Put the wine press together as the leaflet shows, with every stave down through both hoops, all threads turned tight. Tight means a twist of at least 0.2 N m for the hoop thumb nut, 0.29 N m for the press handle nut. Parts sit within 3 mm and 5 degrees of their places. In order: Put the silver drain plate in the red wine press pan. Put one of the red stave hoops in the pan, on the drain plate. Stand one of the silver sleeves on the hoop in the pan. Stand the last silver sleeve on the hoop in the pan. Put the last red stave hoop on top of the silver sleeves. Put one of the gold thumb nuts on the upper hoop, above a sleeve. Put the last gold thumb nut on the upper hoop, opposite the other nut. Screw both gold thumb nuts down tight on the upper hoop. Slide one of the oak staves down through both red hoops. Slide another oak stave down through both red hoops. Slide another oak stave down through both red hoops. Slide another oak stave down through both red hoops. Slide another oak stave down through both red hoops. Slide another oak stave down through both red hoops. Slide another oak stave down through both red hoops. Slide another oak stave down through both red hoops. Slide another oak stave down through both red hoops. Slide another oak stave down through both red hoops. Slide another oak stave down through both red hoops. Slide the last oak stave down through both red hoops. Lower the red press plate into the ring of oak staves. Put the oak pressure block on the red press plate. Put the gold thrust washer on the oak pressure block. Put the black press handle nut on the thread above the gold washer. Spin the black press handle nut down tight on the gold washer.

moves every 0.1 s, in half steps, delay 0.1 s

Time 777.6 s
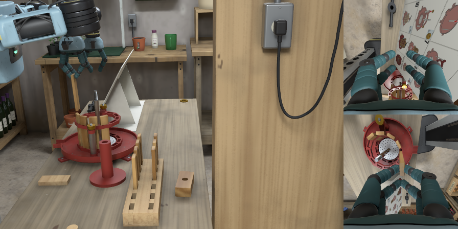C519 R412579592500600500400500502001t519493631i519510631m481505630r481495630e437524519 L415592668500600500599500517021t518519631i519482631m481481631r481519631e345534698

hold
hold
R499518497501502503500
R501536496501502504500
R502544494
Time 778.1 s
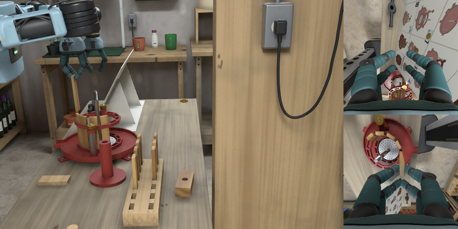C519 R412582592499600500400499503001t519493631i519510631m481505630r481495630e437526519 L415592668500600500599500517021t518519631i519482631m481481631r481519631e345534698

R501540496
R497532497e501512503
R496524499e501508503
R497520497e501502498
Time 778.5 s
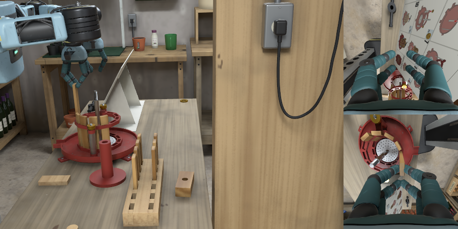C519 R413589591498600500400498503001t519493631i519510631m481505630r481495630e438529519 L415592668500600500599500517021t518519631i519482631m481481631r481519631e345534698

R499518497
R499512497
hold
R499502497
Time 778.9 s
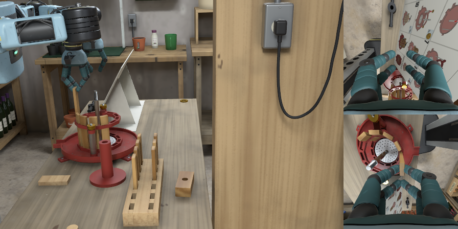C519 R413591591498600500400498503001t519493631i519510631m481505630r481495630e438529519 L415592668500600500599500517021t518519631i519482631m481481631r481519631e345534698

hold
hold
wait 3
R498520499
R498542499
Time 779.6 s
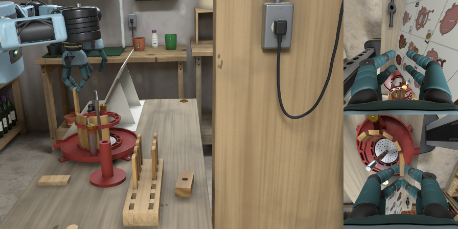C519 R413592592498600500400498503001t519493631i519510631m481505630r481495630e438530519 L415592668500600500599500517021t518519631i519482631m481481631r481519631e345534698

R498564499
R498570499
R499564497
R496552499
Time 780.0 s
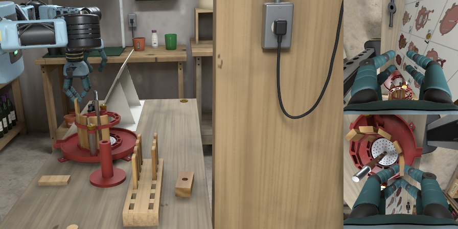C519 R413604592498600500400498503001t519493631i519510631m481505630r481495630e438536520 L415592668500600500599500517021t518519631i519482631m481481631r481519631e345534698

R499532497
hold
R499502497
hold
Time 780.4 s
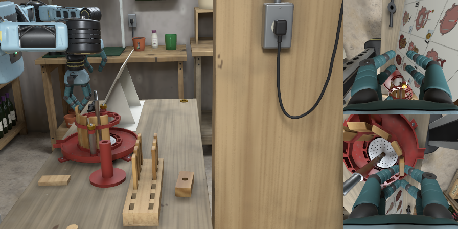C519 R413608592498600500400498503002t519492631i519510631m481505630r481495630e438538521 L415592668500600500599500517021t518519631i519482631m481481631r481519631e345534698

hold
R499506497
R499514497
R498520499
R498518499
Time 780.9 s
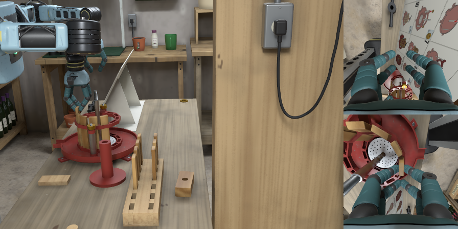C519 R413610592498600500400498503003t519492631i519511631m481505630r481495630e438539521 L415592668500600500599500517021t518519631i519482631m481481631r481519631e345534698

R499518497
R499516497
hold
hold
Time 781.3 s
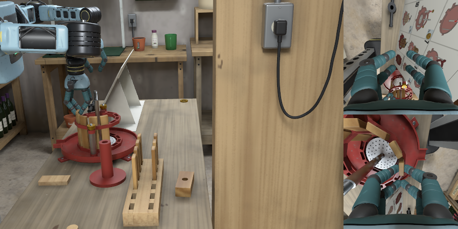C519 R413612592498600500400498503004t519492631i519511631m481505630r481495630e438540521 L415592668500600500599500517021t518519631i519482631m481481631r481519631e345534698

hold
Rt500510495i500481491m500487493r500513493
Rt500504499i500493498m500495498r500505498
Rt500499500i500501500m500501500r500499500
Rt500497500i500503500m500503500r500497500
